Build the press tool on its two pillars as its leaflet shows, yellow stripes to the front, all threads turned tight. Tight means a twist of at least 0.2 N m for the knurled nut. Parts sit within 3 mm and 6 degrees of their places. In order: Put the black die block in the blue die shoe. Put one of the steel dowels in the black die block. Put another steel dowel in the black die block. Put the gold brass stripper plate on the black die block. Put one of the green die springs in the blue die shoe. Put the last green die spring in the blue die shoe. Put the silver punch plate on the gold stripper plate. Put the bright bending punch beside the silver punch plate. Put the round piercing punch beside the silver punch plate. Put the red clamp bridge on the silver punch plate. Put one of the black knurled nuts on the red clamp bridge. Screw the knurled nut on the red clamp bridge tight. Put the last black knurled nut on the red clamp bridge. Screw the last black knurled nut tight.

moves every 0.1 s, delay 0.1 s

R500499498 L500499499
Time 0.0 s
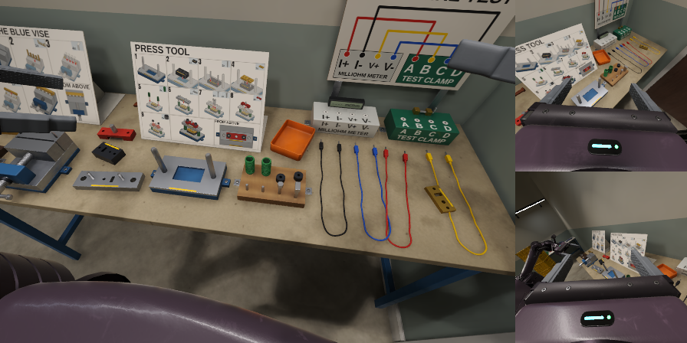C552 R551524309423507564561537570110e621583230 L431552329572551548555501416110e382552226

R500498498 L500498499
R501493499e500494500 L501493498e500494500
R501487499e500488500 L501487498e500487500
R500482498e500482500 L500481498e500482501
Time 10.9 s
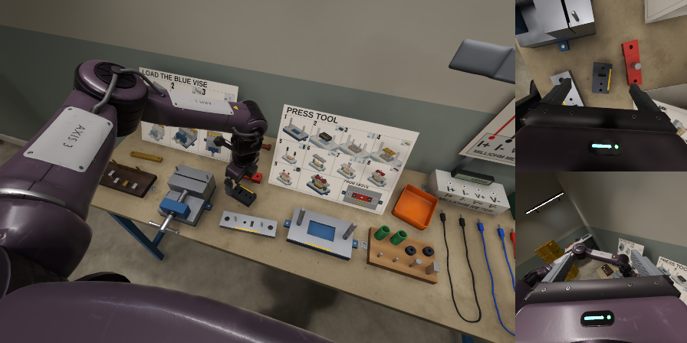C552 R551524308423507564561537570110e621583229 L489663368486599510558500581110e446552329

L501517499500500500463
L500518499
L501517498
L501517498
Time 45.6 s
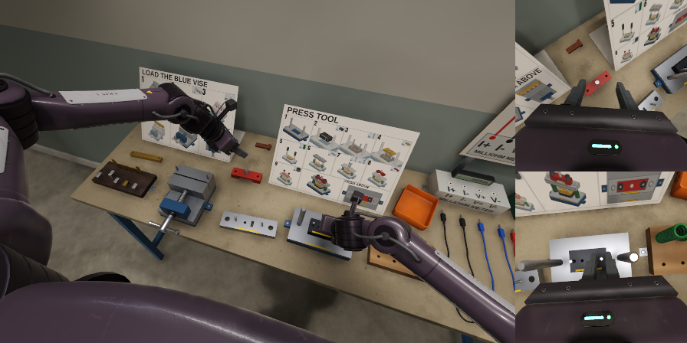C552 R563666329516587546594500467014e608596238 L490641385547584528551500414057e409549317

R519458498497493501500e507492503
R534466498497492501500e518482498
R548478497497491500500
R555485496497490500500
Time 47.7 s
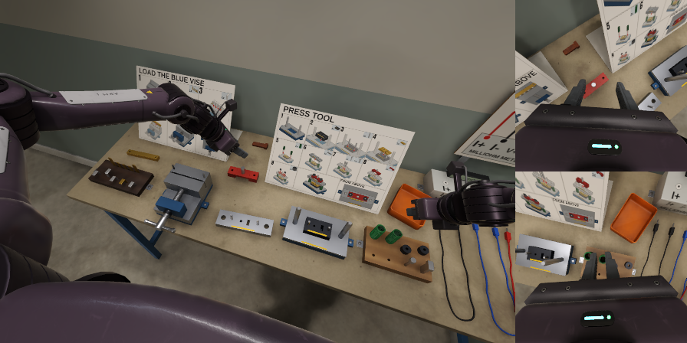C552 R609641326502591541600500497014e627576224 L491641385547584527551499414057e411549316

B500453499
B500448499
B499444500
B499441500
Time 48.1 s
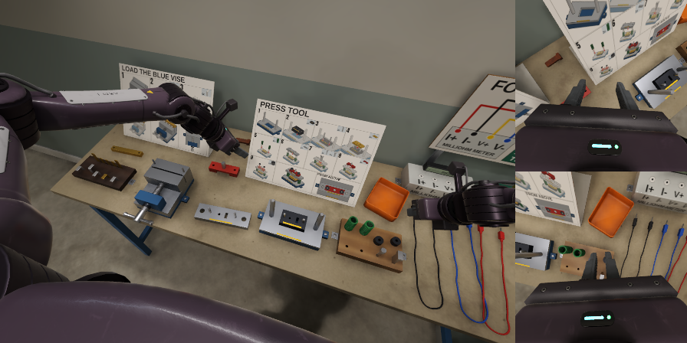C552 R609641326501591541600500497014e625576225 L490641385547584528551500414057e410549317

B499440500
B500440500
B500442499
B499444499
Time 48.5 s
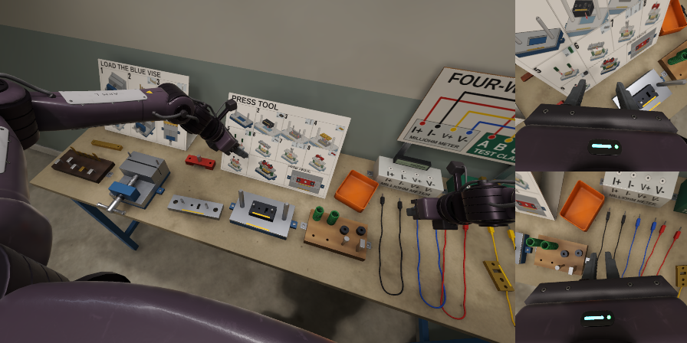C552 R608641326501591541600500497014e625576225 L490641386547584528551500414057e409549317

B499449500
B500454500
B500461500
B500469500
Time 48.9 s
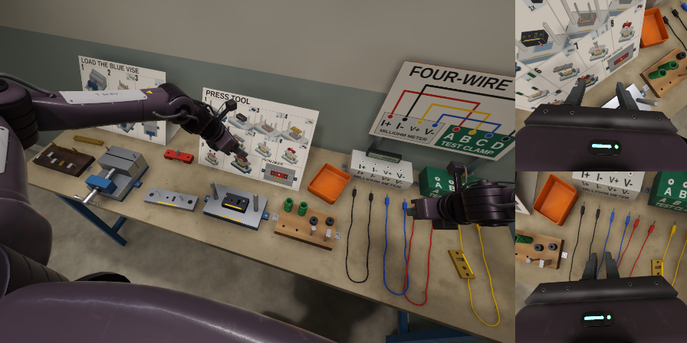C552 R608641326501591541600501497014e624576225 L490641386547584528551500414057e408549317

B499477500
B499486500
B500494500
hold
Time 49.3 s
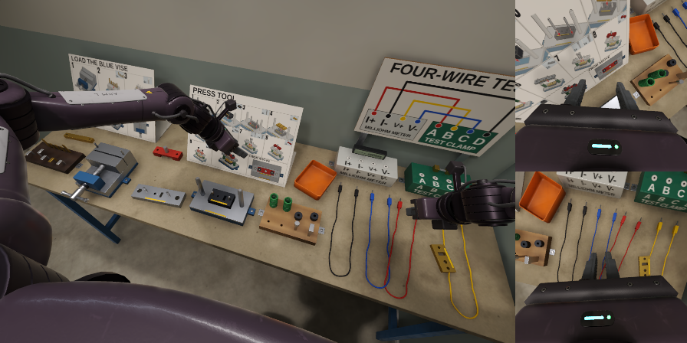C552 R607641326501591541600501497014e623576225 L489641386547584528551500414057e407549317

hold
hold
hold
hold
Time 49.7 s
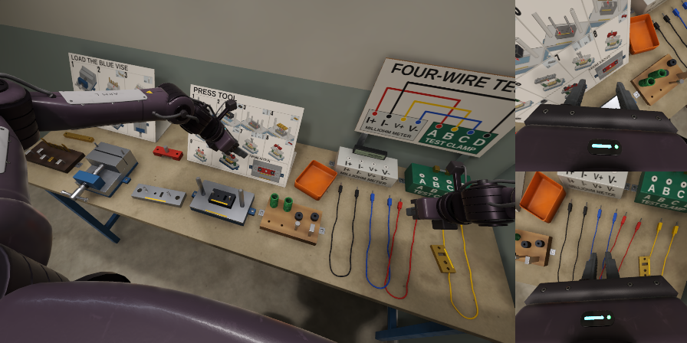C552 R608641326501591541600500497014e625576224 L490641385547584528551500414057e410549317

R510505495500500500539
R519512492
R530520488
R538526486
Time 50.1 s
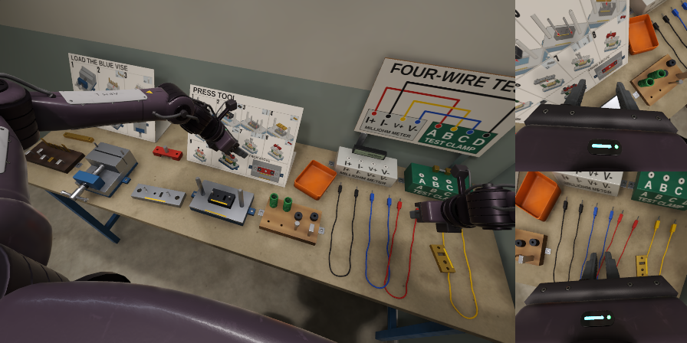C552 R613644325501591541600500497018e625576223 L490641385547584528551500414057e409549317

R544529484
R546529483
R546529483
R543530484
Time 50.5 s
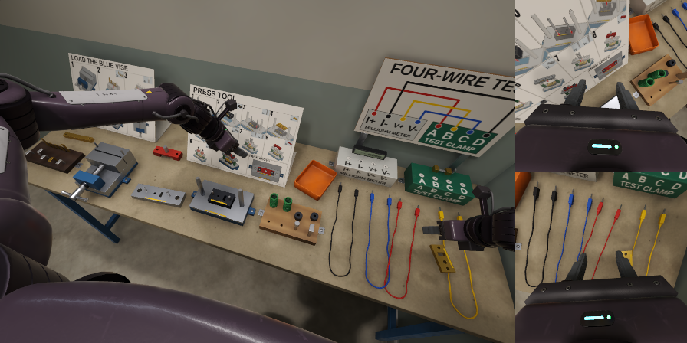C552 R631657318501591540600500497053e626574217 L490641386547584528551500414057e409549317

R533532487
R522532491
R511527495
R503520498
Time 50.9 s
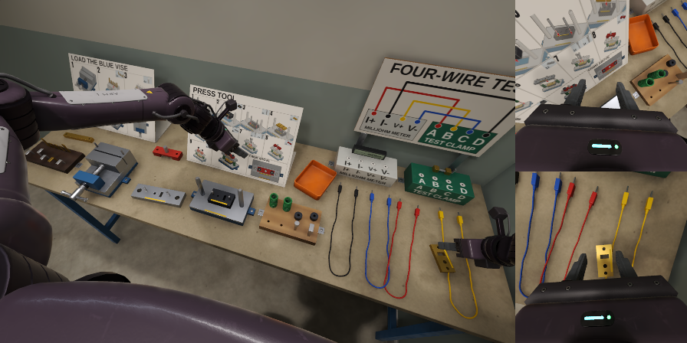C552 R647671313501591541600501497053e624578219 L490641386547584528551500414057e409549317

R499510499
hold
R499499499
hold
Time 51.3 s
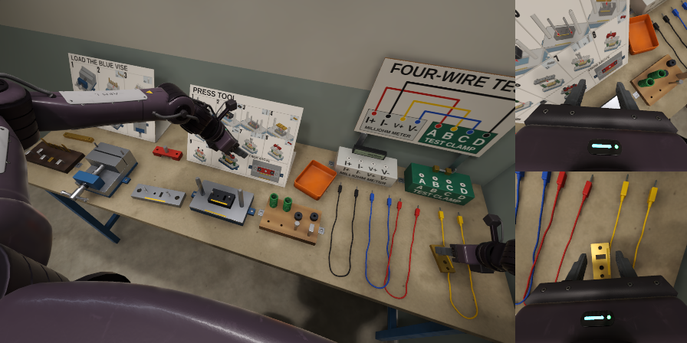C552 R648677312501591541600500497053e623580220 L490641385547584528551500414057e409549317

R499500499
R499508499
R498516499500501500500
R498517500
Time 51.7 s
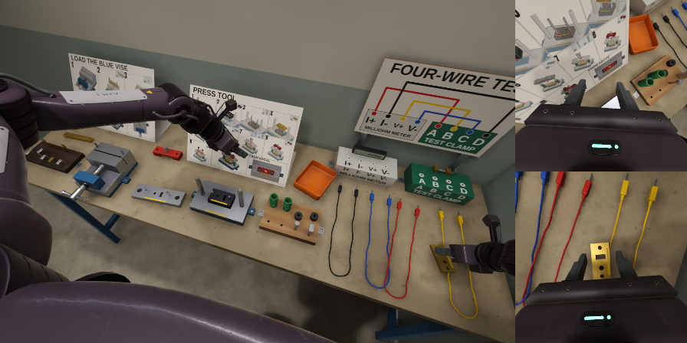C552 R648679312501591541600500497053e622581221 L490641386547584528551500414057e409549317

R499514499
R499507499500500499500
hold
hold
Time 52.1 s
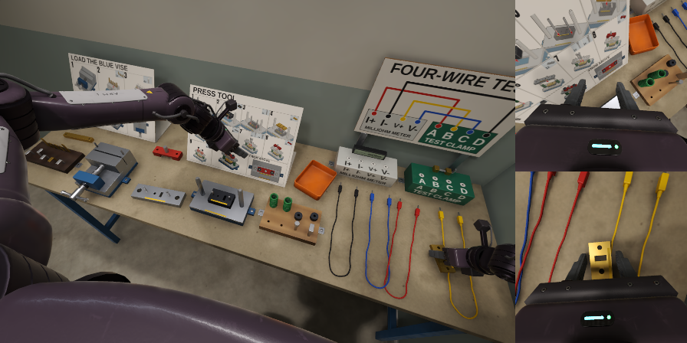C552 R647685312502591541600500496053e620584223 L490641385547584528551500414057e409549317

hold
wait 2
R499499499500500500460
R499499499500500500460
R499499499500500500460
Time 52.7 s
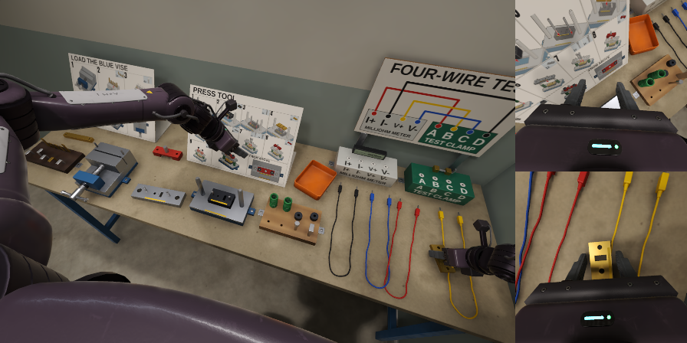C552 R647685312502591540600500496053e620584223 L490641386547584528551500414057e409549317

R499499499500500500460
R499499499500500500490
R499499499500500500490
R498493499500501500490
R497483498500503500500
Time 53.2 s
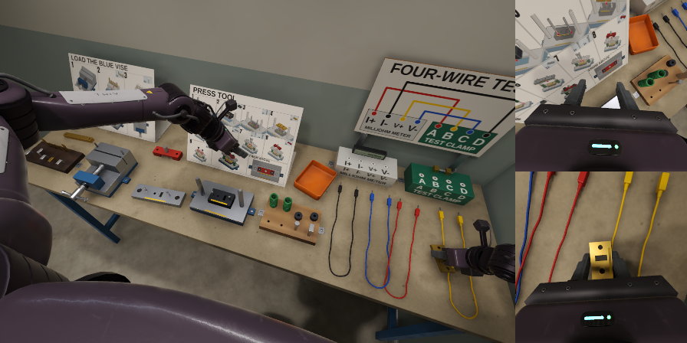C552 R647685312502592540600500496040e620584223 L490641386547584528551500414057e409549317

R492476495501511500500
R483477489501521500500
R477483485500528500500
R475489485500532500500
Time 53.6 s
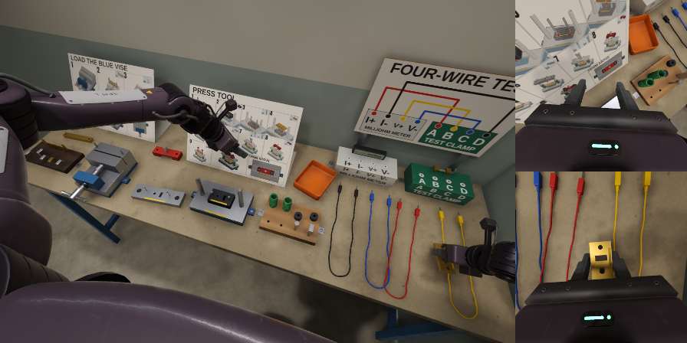C552 R642677309511591539596500473040e623580215 L490641385547584528551500414057e409549317

R474494485500533500500
R474496485500533500500
R474496484500533500500
R474495483499532500500
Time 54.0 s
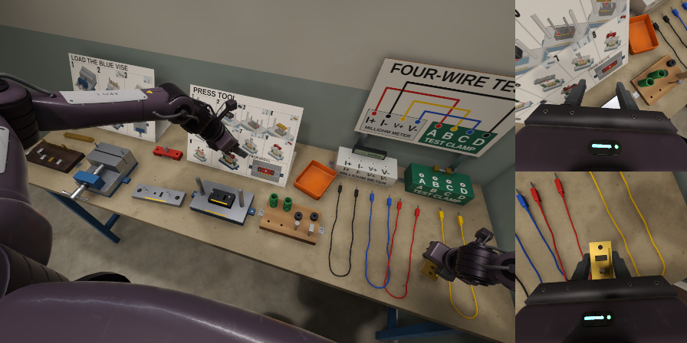C552 R631674303529591529571500429040e622582210 L490641386547584528551500414057e409549317

R474495482499533500500
R473495482500533500500e475535510
R476496485500528500500
R484498490500519500500
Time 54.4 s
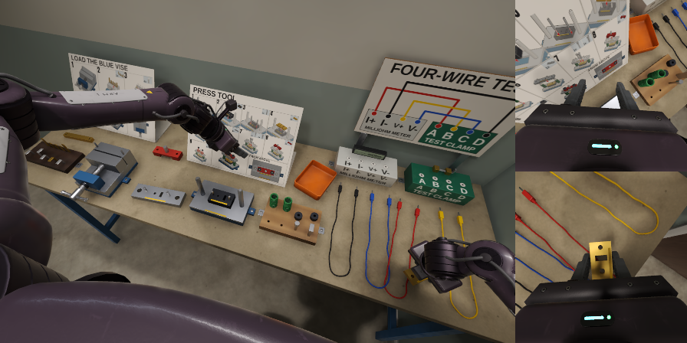C552 R619672296539591512529500404040e615592212 L490641386547584528551500414057e409549317

R489499493499513500500
R490499493499511501500
R489498496500510501500e477520509
R488497499501510500500e455533502
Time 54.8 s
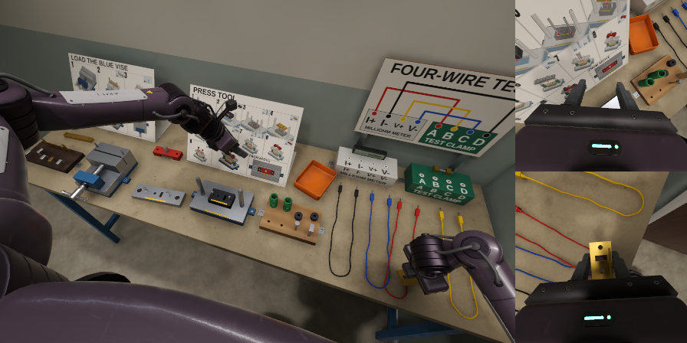C552 R615671293540592503508500400040e606602216 L490641386547584528551500414057e409549317

R486497492500515500500e430542495
R481498482499522500500e427534493
R479497482499523500500e450518495
R483497487499518500500e473508497
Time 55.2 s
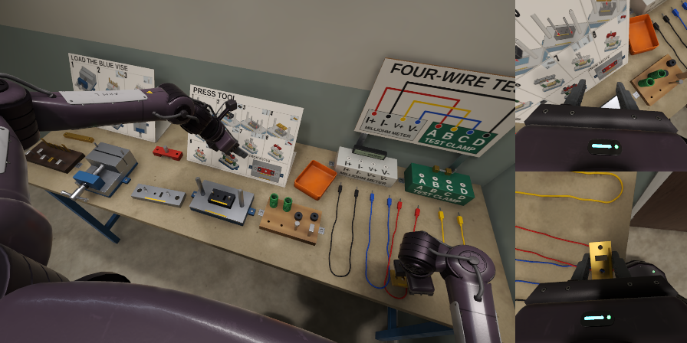C552 R608671289539592493481500402040e580617214 L490641385547584528551500414057e409549317

R490498492499512500500e488503498
Re497501501
hold
hold
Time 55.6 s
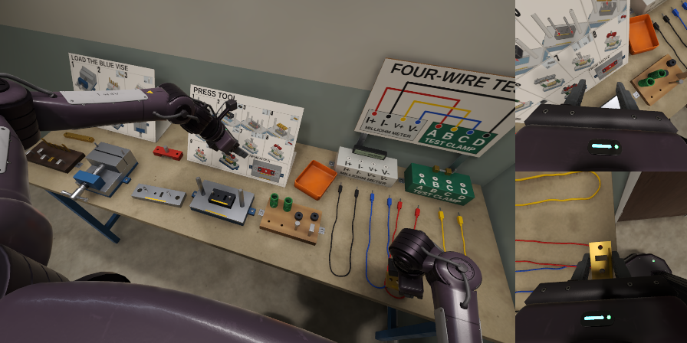C552 R604670286538592486467499406040e572619212 L490641386547584528551500414057e410550317

hold
B500501500
B500505500
B500511500
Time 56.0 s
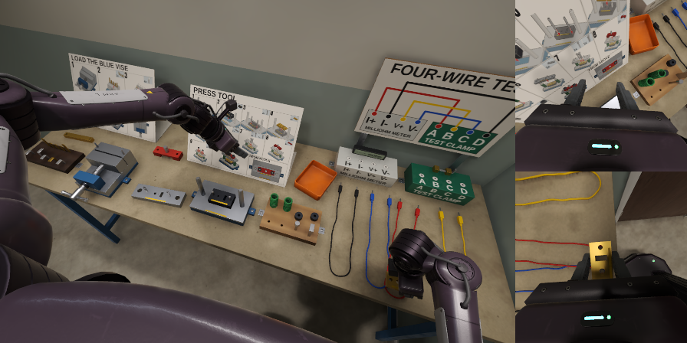C552 R604670286538592486467499406040e572619212 L490641386547584528551500414057e409550317

R498498500 B500517500
B500523500
B500529500
B500534500
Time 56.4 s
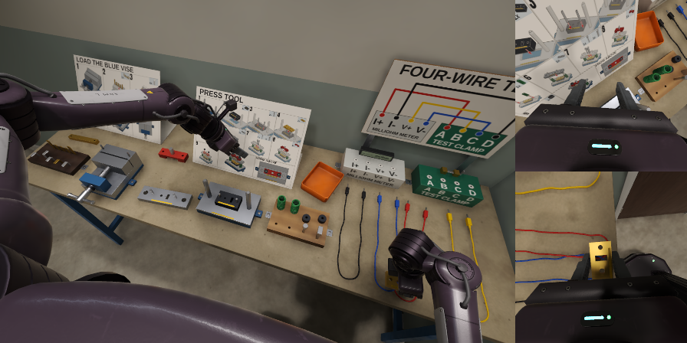C552 R604671287537592486467499406040e572619212 L490641386547584528551500414057e410549317

B500539500
B500543501
B500547501
B500551500
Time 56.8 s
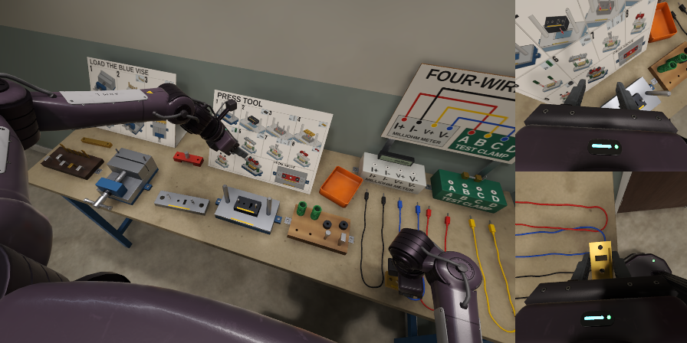C552 R604670287537592486467499406040e574619212 L490641386547584528551500414057e411549317

B500555500
B500557500
B500559500
B500561500
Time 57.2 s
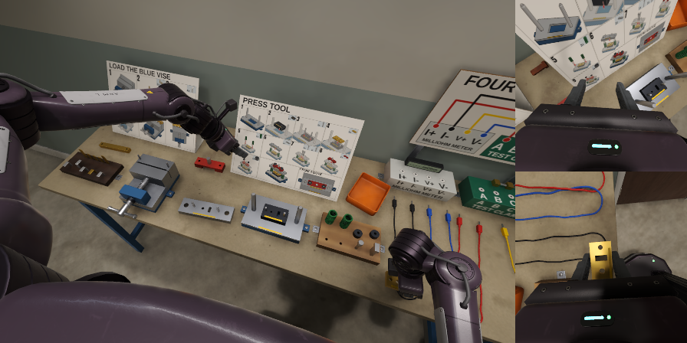C552 R604670287537592486467499406040e575619211 L490641386547584528551500414057e412549316

B500562500
B500562500
B500562500
B500562500
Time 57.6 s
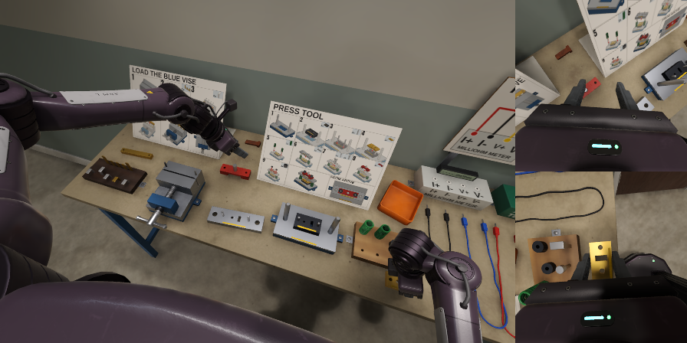C552 R604670286538592486467499406040e575619211 L490641386547584528551500414057e413549316

B500561500
B500558500
B500556500
L501499498 B500553500
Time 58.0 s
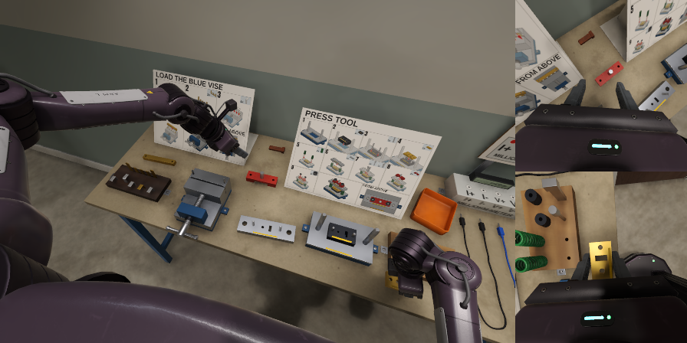C552 R604670286538592486467499406040e575619211 L490641386547584528551499414057e413549316

B500550500
B500546501
B500541501
B500536500
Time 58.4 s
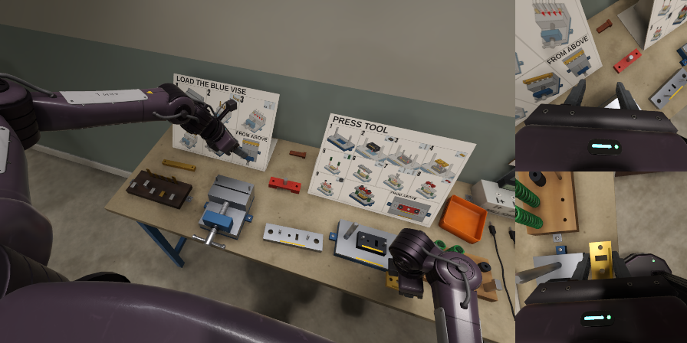C552 R604670286538592486467499406040e575619211 L490641385547584528551500414057e412549316

B500532500
B500527500
B500521500
B500514500
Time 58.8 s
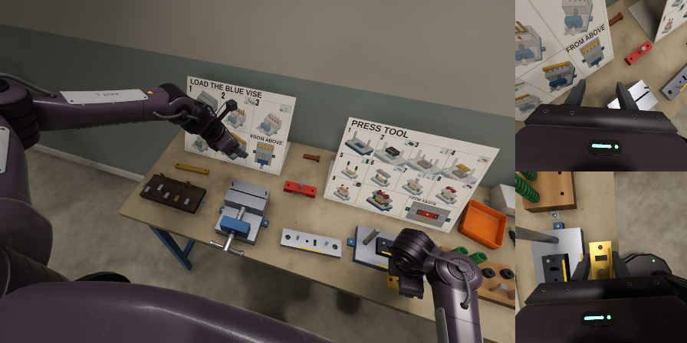C552 R605670286538592486467499406040e574619212 L491641385547584528551500414057e411549317

B500509500
hold
hold
hold
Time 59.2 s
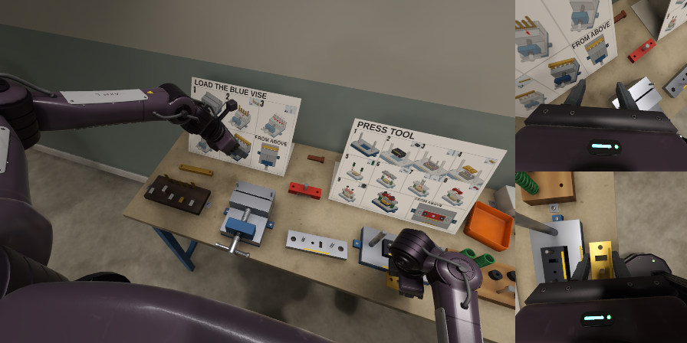C552 R605670286538592486467499406040e573619212 L491641385547584528551500414057e410549317

hold
hold
R499498500 L499499499
R502495506
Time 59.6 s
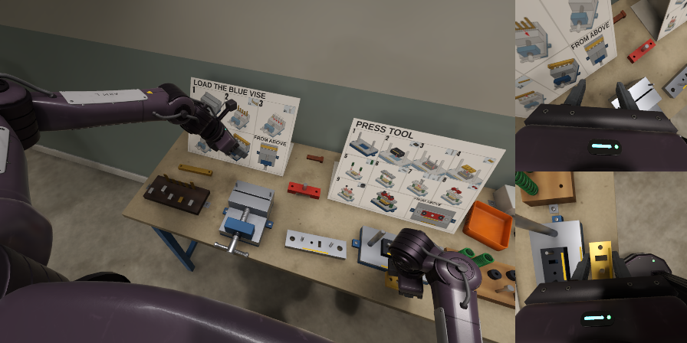C552 R604670287537592486467499406040e572619212 L490641386547584528551500414057e409550317

R505491514
R508487523
R510483530
R511480535
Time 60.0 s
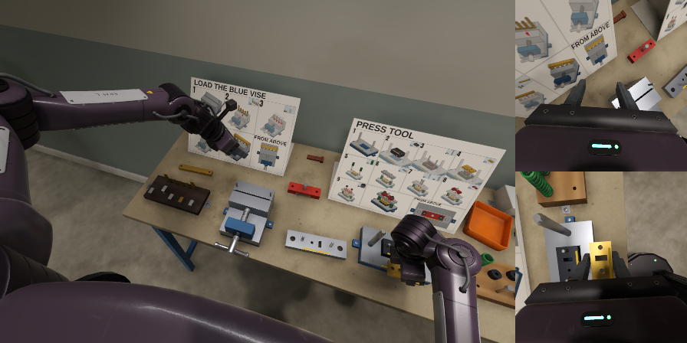C552 R607666295537592486467499406040e572619219 L490641386547584528551500414057e409550317

R512481536
R510493530501499499500
R507506522
R504513510501500500500
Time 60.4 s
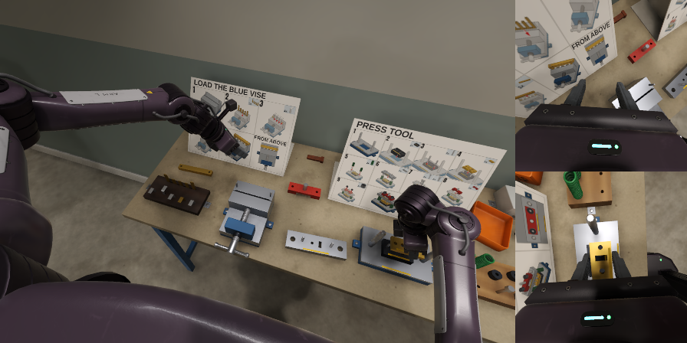C552 R612662309538591486468499405040e576616233 L490641385547584528551500414057e409549317

R502513501
R500507497
hold
hold
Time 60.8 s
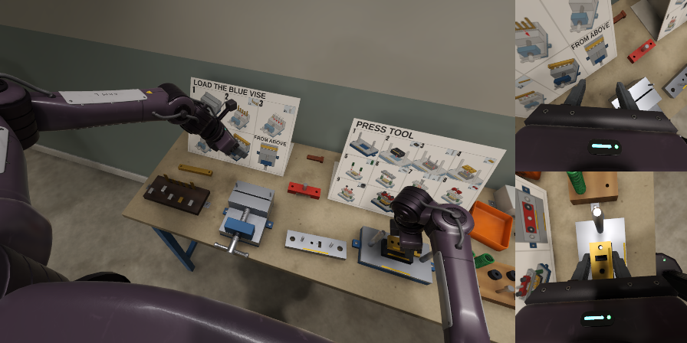C552 R612666311538592487468500405040e581614235 L490641385547584528551500414057e409549317

R500499499
hold
R501500499
R500502499
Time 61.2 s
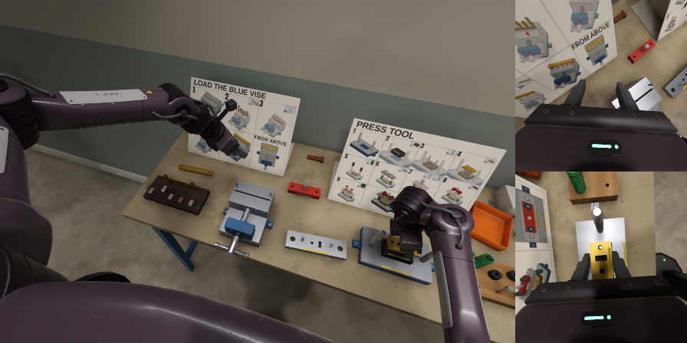C552 R612667311538592487468499405040e581614235 L490641385547584528551500414057e409549317

R500502499
R500502499
R500502499
R500503498
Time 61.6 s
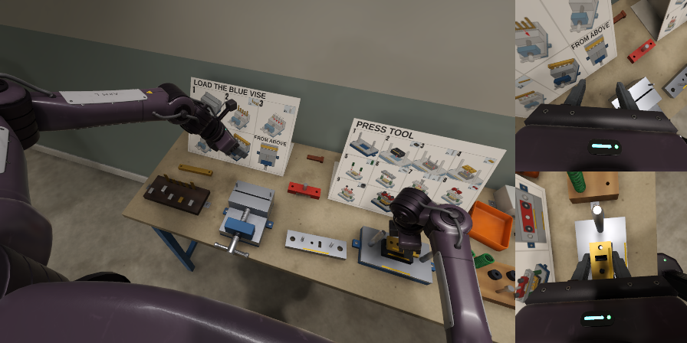C552 R612668311538591486468499405040e582614235 L490641385547584528551500414057e409549317

R500504498
R500504498
R500504499
R500504499
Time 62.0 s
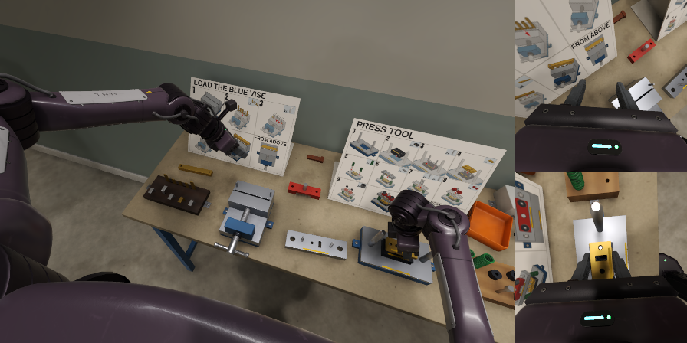C552 R612671311538591486468499405040e584613235 L490641385547584528551500414057e409549317

R500503499
R500503499
R500504499
R500503499
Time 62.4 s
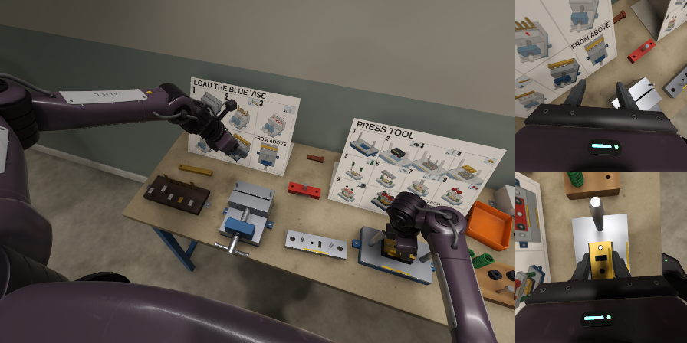C552 R612673311538592486468499405040e585613235 L490641385547584528551500414057e409549317

R500501499
hold
hold
R500499499
hold
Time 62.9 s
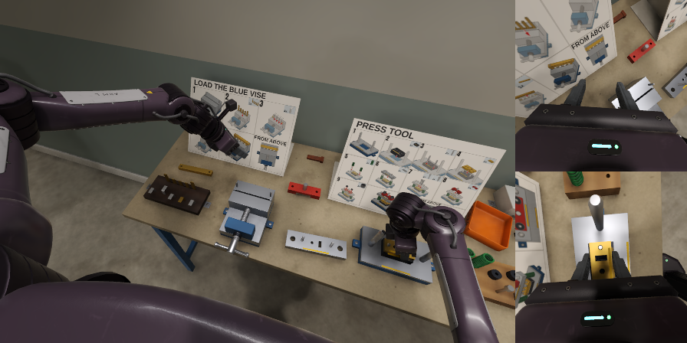C552 R613673311538591487468500405040e586612235 L490641386547584528551500414057e410549317

hold
hold
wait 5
R500499499500500500510
R500499499500500500507
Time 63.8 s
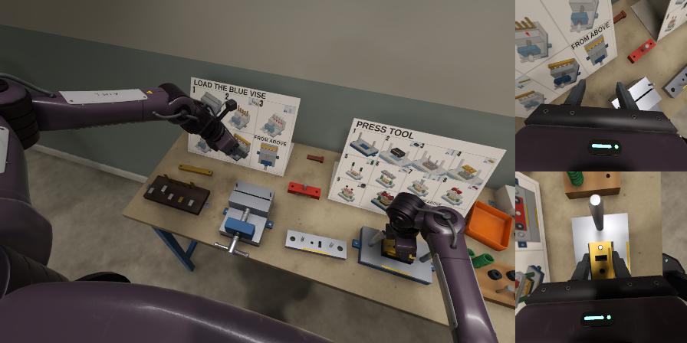C552 R612673311538591486468499405040e586613235 L490641385547584528551500414057e409549317

hold
hold
hold
hold
R500497498
